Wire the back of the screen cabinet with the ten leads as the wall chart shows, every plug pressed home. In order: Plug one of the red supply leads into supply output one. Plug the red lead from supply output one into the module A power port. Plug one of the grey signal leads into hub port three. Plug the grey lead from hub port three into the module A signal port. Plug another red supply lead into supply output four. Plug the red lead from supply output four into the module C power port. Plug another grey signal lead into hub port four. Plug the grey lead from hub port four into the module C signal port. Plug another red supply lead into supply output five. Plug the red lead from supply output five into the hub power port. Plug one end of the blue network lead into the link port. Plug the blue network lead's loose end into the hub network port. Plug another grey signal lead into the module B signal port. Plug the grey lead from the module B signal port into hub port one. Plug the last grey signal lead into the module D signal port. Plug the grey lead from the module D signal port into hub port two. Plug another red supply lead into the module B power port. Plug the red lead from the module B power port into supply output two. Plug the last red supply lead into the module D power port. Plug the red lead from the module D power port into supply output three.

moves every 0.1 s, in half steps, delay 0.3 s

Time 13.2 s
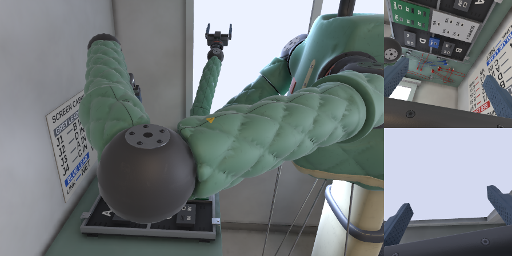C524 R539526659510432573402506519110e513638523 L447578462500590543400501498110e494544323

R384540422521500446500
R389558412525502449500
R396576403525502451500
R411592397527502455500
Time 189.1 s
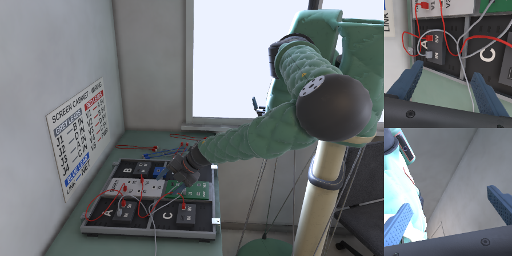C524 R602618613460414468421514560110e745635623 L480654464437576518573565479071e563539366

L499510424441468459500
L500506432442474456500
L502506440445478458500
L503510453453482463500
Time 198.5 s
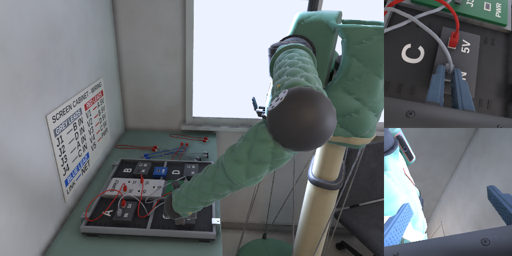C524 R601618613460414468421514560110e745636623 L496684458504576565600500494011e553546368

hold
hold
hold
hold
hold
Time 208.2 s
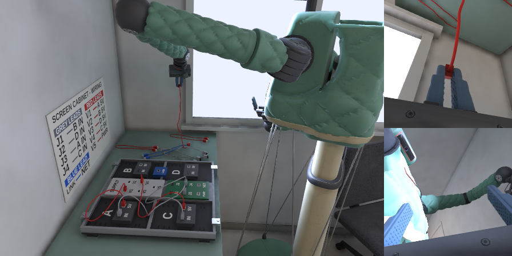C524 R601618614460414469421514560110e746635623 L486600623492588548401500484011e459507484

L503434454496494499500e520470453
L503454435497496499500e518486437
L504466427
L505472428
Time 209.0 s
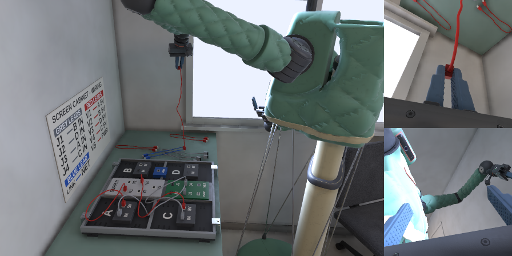C524 R601618613460414468421514560110e746635623 L487574606489590542403500475011e468492465

L507454453e523498445
L506456456e523502450
L504462463e519502457
L504476475
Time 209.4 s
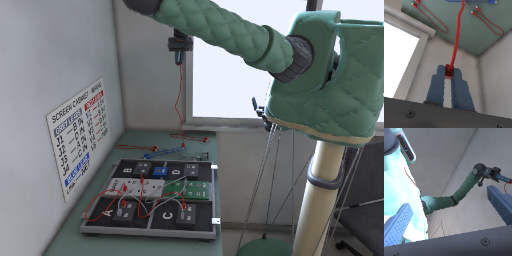C524 R601618613460414468421514560110e746635623 L487566595489590542403500475011e473492452

hold
L503496501
hold
hold
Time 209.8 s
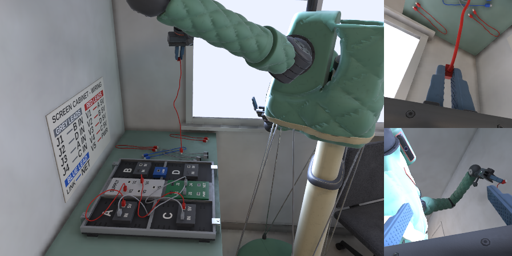C524 R601617613460414468421514560110e746635623 L488560588489590542403500475011e477492442

hold
hold
hold
hold
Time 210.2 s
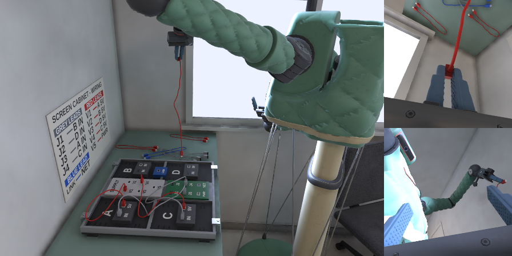C524 R601618614460414469421515560110e746636623 L487560588489590542403500475011e477492442

hold
hold
hold
L504498501
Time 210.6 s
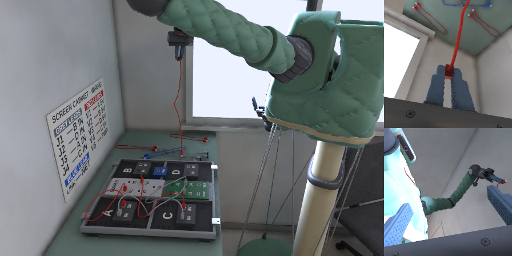C524 R601618613460414468421514560110e746635623 L487560588489590542403500475011e477492442

hold
hold
hold
hold
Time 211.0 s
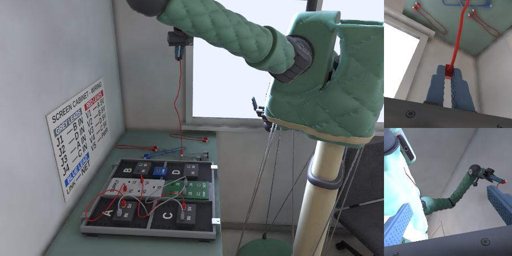C524 R601618613460414469421514560110e746635623 L487560588489590542403500475011e477492442

hold
hold
hold
hold
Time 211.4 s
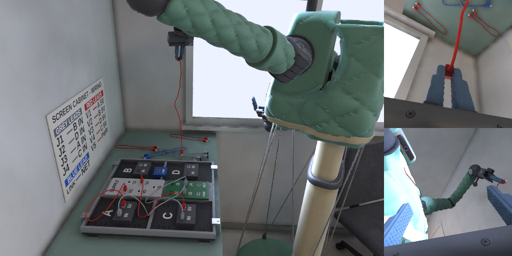C524 R601618613460414469421514560110e746635623 L487560588489590542403500475011e477492442

hold
hold
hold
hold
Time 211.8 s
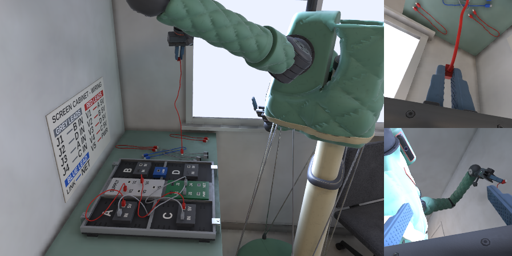C524 R601618613460414469421514560110e746635623 L487560588489590542403500475011e477492442

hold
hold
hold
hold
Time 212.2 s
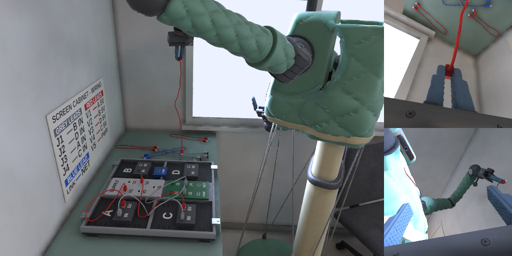C524 R601618613460414469421514560110e746635623 L487560588489590542403500475011e477492442

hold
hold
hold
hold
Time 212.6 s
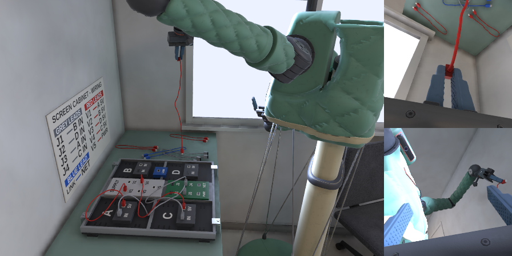C524 R601618613460414469421514560110e746635623 L487560588489590542403500475011e477492442

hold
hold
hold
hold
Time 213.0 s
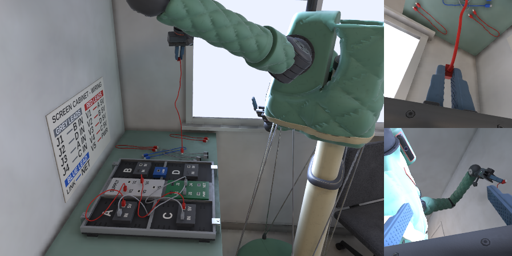C524 R601618613460414469421514560110e746635623 L487560588489590542403500475011e477492442

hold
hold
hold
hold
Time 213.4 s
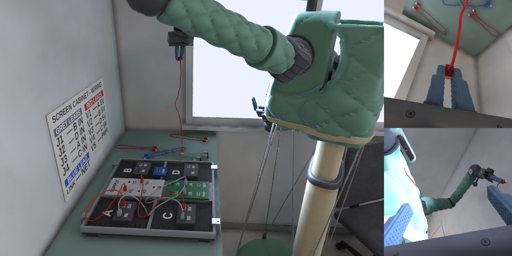C524 R601618613460414469421514560110e746635623 L487560588489590542403500475011e477492442

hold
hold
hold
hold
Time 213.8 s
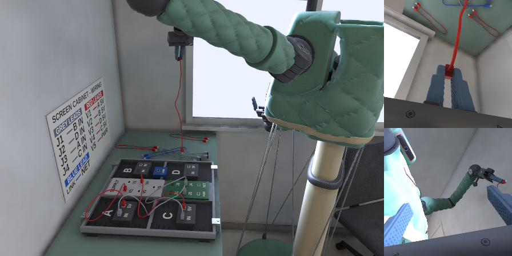C524 R601618613460414469421514560110e746635623 L487560588489590542403500475011e477492442

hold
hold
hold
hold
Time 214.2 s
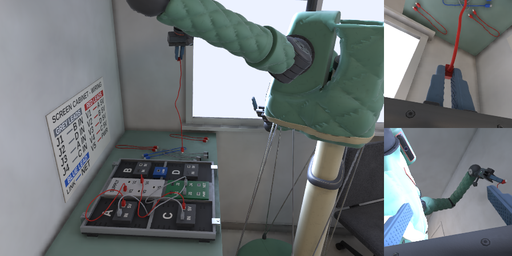C524 R601618613460414469421514560110e746635623 L487560588489590542403500475011e477492442

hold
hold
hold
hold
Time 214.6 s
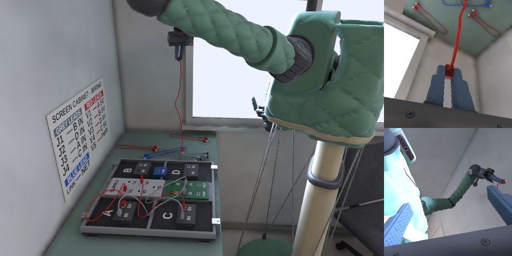C524 R601618613460414469421514560110e746635623 L487560588489590542403500475011e477492442

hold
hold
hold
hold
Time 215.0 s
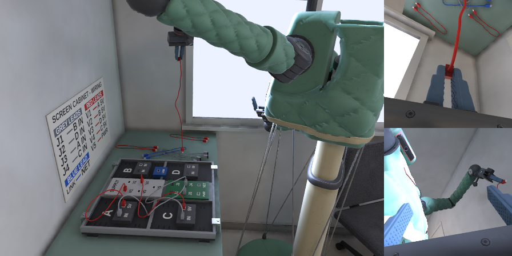C524 R601618613460414469421514560110e746635623 L487560588489590542403500475011e477492442

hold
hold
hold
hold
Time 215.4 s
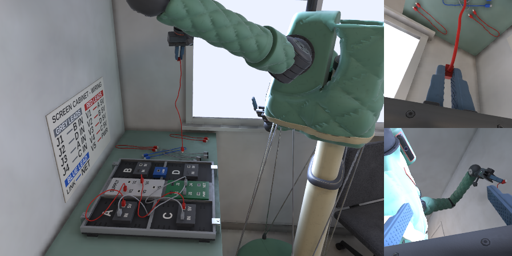C524 R601618613460414469421514560110e746635623 L487560588489590542403500475011e477492442

L497480492498492501500
L490464484496482499500
L486454473493476498500
L485454463493474498500e521480480
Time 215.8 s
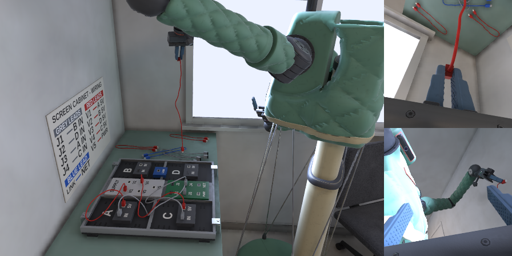C524 R601618613460414469421514560110e746635623 L487560588489590542403500474011e477492442

L482456449492472496500e525486468
L478458438492470496500e528494459
L473458423492468494500e530504447
L469458411490466495500e532510440
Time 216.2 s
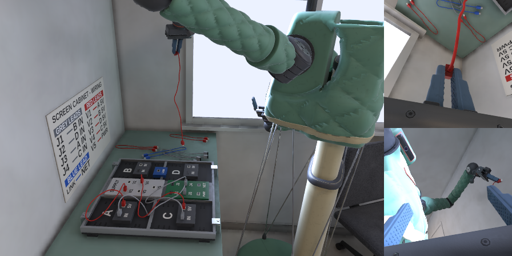C524 R601618613460414469421514560110e746635623 L484552582484592536409500458011e481489439

L466458395489460493500e538520432
L466466385489456493500e540532427
L465480370490452491500e543552417
L463496358490450489500e546566412
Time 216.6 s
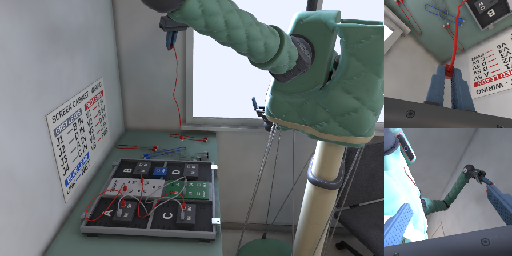C524 R601617613460414468421514560110e746635623 L479544568480594528419501441011e487489427

L463508344489448487500e549588409
L462510329491442486500e556610404
L464510324493440486500e558624412
L465510321492438484500e558626425
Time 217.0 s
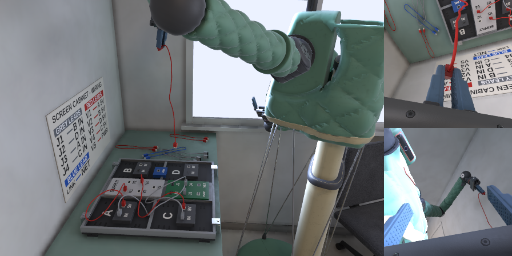C524 R601618613460414468421514560110e746635623 L470541538480597514446501416011e497500410

L471512319493436481500e562632434
L478510332496440482500
L486506382498456488500
L495500444496478495500
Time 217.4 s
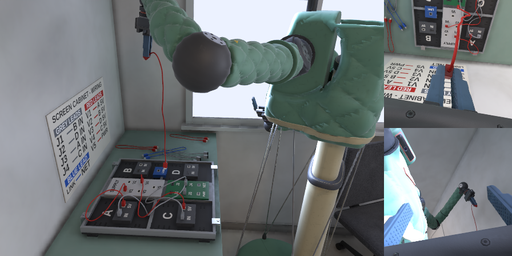C524 R601617613460414468422514560110e745636623 L462543502488599503486502401011e509525391

L500498483495492498500
L501496491497494499500
L502498487501494497500
L502498480502494499500
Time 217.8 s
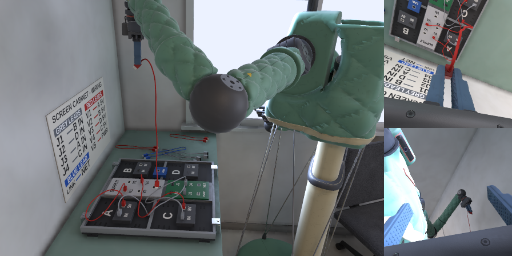C524 R601617613460414468422514560110e746636623 L459545481495600501512501401011e518543384

L503498478502494499500
L502498480499494498500
L501498485499494498500e508498493
Re496500499 L502498489499494498500e514492491
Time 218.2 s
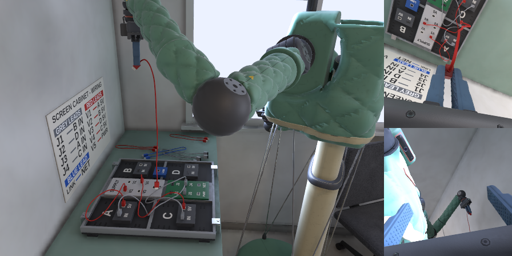C524 R601618613460414469421514560110e745636624 L459545478496600500516501401011e519546383

L502498489499494498500e514496491
Re497506499 L504498486499494498500e514500491
L503494484502494499500e514500491
L502498482502494499500e514502491
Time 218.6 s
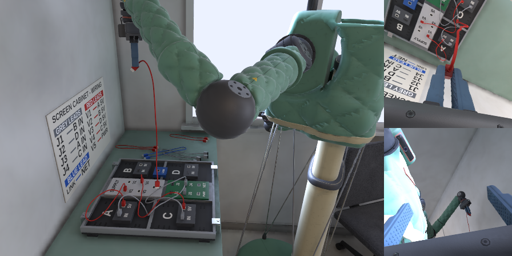C524 R601618613460414468421514560110e745635623 L458546474498600500521500402011e521546382

L502496482500494500500e512500492
L503498484499494498500e510498492
L501498485499494498500e510498492
L501496485499494498500e510498492
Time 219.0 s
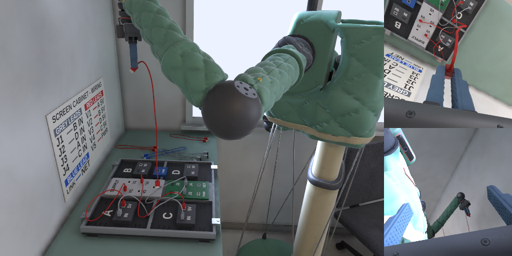C524 R601617613460414468421514560110e745635623 L458546471499600501525501403011e524546380

L502496487500494500500e511500494
L504496486500494500500e512498492
L503498484501494497500e514498491
L502498476501492497500e518498490
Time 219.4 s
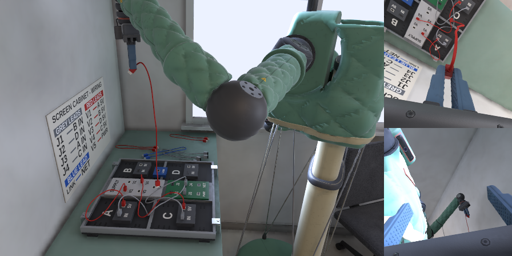C524 R601618613460414468421514560110e745636623 L457546468500600500528500404011e526546379

L500500451502482495500e534500482
L498502429502474495500e549500477
L499502418504470492500e555498475
L498502410504468492500e557496476
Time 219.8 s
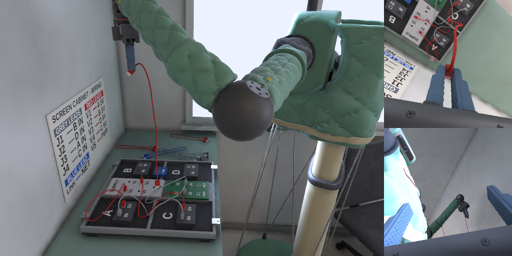C524 R601618613460414468421514560110e745635623 L457546463502600501534500406011e529545377

Re497502499 L496502385505460490500e569496474
L494504360509450488500
L496506349511444490500
L500504360509448490500
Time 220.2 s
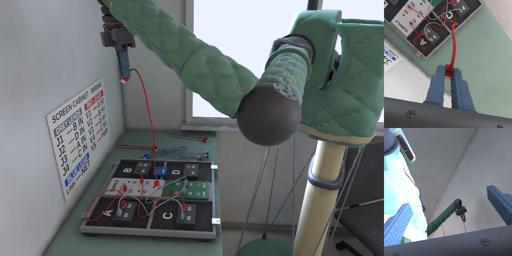C524 R601617613460414468422514560110e745635623 L456547445507600505554501416011e540545373

L501504375508452493500
L502504389508456493500
L503522406509460495500
L502542415509462497500
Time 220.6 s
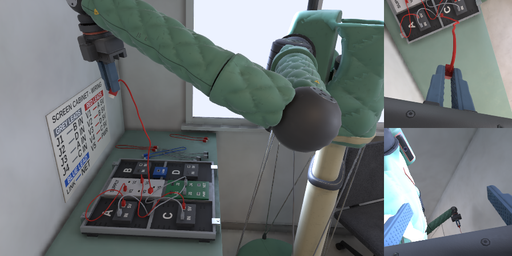C524 R601617613460414468422514560110e745635623 L455549415511598516581501442011e555545368

Re499504498 L505556428508466497500e558482490
L506560439508470497500e559456492
L507558453508472499500e551440495
L506556462506472500500e545456497
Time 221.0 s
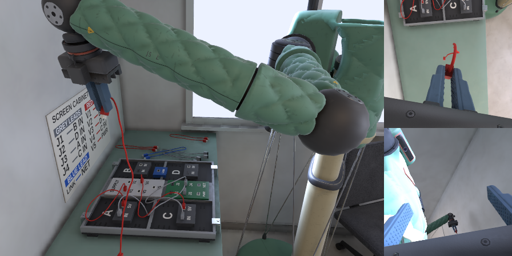C524 R601618613460414468421514560110e745635623 L455555396508596526594501467011e565545366

L507552477506476500500
L508554487506478500500
L506536494504486501500
L502512499
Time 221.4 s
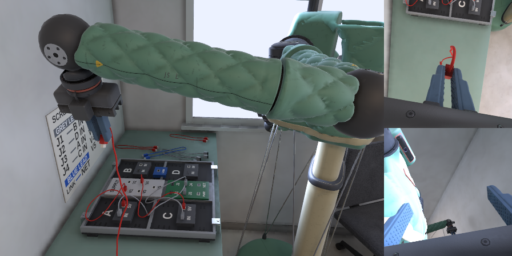C524 R602617613460414468421514560110e745636623 L456568386504595532599500486011e576536364

hold
hold
hold
hold
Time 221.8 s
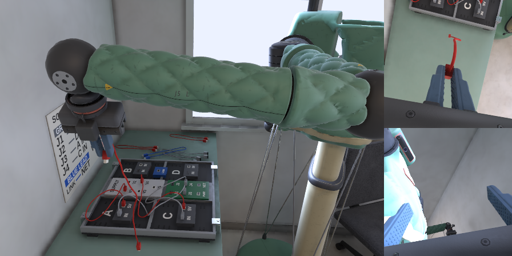C524 R602617613460414468421514560110e745636623 L457574384501594535600501494011e581536364

L500496506
L499496509
hold
hold
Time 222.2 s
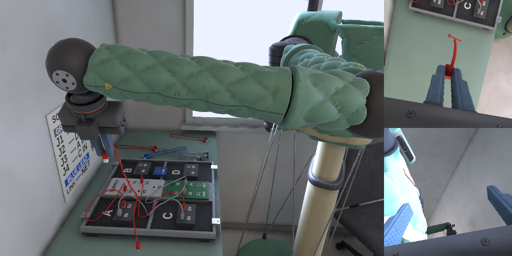C524 R602617613460414468421514560110e745636623 L457574384501594535600501494011e581536364

hold
hold
L501520504
L499546504
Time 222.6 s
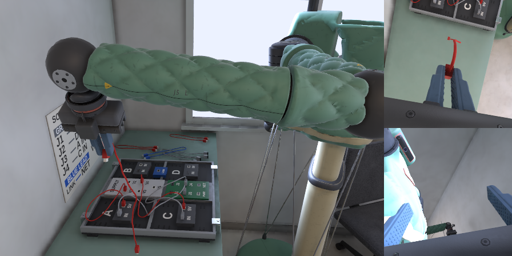C524 R602617613460414468421514560110e745636623 L456574385501594535600501494011e580536364

L499568504
L499578509
L500586525e496514499
L502588544
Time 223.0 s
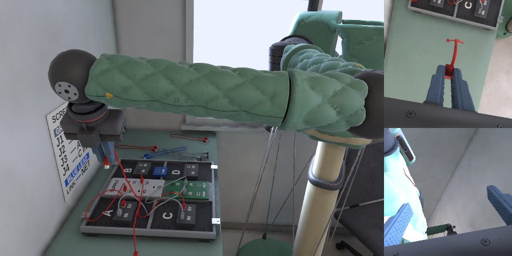C524 R602617613460414468421514560110e745636623 L456579385502594535600501494011e581536364

L503588564502500499500
L504584579504498501500
L506578595508500499500
L507576610511500500500e479520501
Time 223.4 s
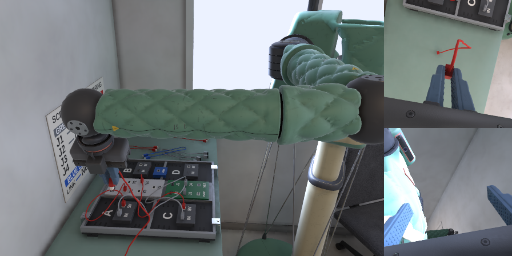C524 R602617613460414468421514560110e745635623 L456599391502594535600500494011e581538364

L507576616513500500500
L508572614513500500500
L508570616513500500500
L508570620515500499500e453516504
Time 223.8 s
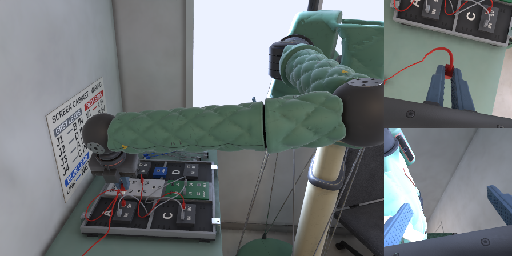C524 R602618613460414468421514560110e745636623 L457616411502591540600501494011e577540364

L508566620515500499500e447516506
L506560621513500500500e439512508
Re500504500 L507558623513500500500e432512513
L507554625513498500500e430516518
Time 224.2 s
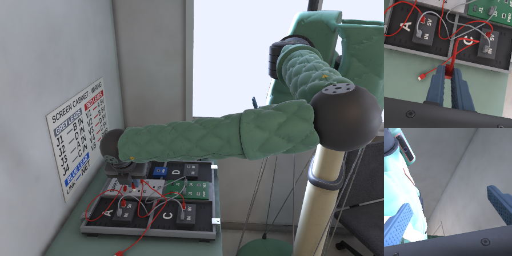C524 R602617613460414468421514560110e745636623 L459631435503587549600500494011e569543365

L509550628513498500500
L508546626513500500500
L509546630513500500500
L508544633513500500500
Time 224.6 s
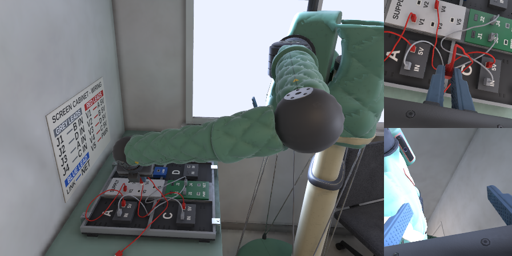C524 R601617613460414468421514560110e745636623 L460644460503583556600500495011e556546368

L509540628513500500500
L508540620513500500500
L508546595510500499500
L507554569506500500500
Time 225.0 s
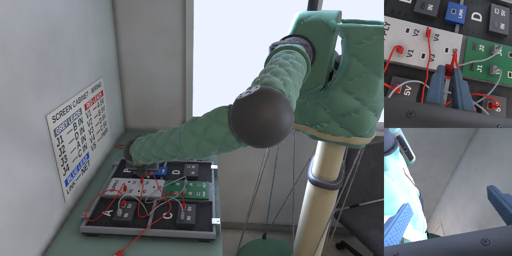C524 R601618613460414469421514560110e745635623 L461654487504577563600500494011e537547374

L504560535
L503564516503498501500
L504562505
L504554501
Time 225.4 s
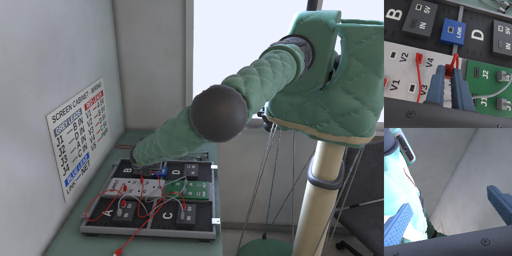C524 R601618613460414469421515560110e745635623 L462665505505573568600499494011e518549383

L502530499
hold
L503496501
hold
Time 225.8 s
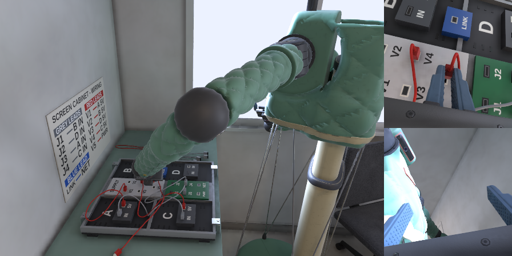C524 R601617613460414468421514560110e745635623 L462677506504572569600500495011e510552389

hold
hold
L502496499
L504496499
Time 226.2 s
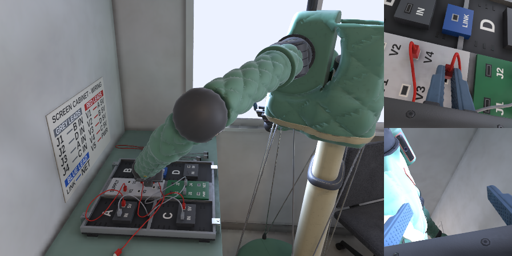C524 R601618613460414469421514560110e745635623 L462678506504573569600500495011e509553390

hold
hold
hold
L504504501487502500500
L504514501473502503500
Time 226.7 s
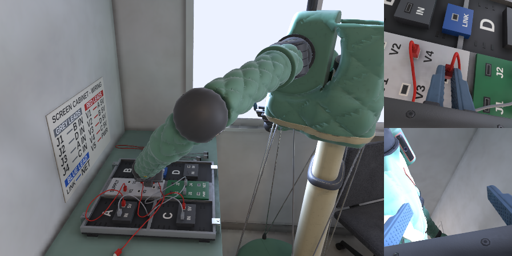C524 R601618613460414468421514560110e745635623 L462678506504573569600500495011e509553390

L503516501467502503500
L500514500477500502500
L500510500
L503506503500500500500e499512503
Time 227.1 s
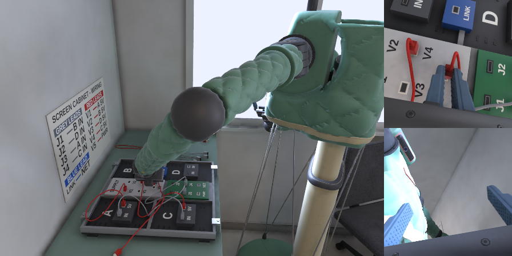C524 R601618613460414468422514560110e745635623 L463680506504580560600500494011e508552391

L505500509504500501500
L506502506513500500500
L506502504523500498500
L504506499525500498500
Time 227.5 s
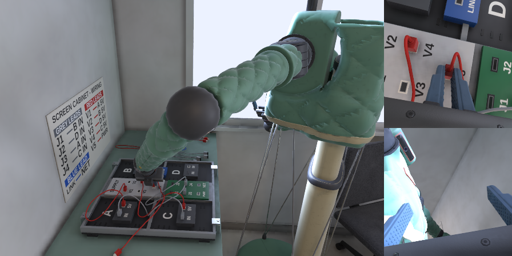C524 R601618613460414468421514560110e745635623 L462682506504583555600500494011e505553393

L502508495521500499500
L502510493513500500500
L502510493
L503512497496500501500
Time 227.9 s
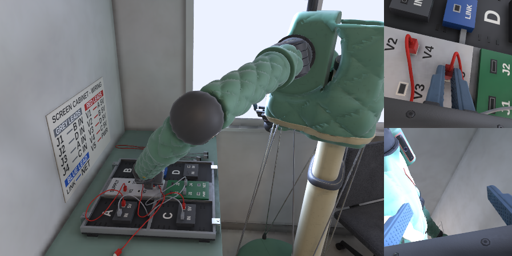C524 R601617613460414468421514560110e745636623 L462682506504574567600500494011e507555391

L504512501494500500500
L503508503
L503508501
hold
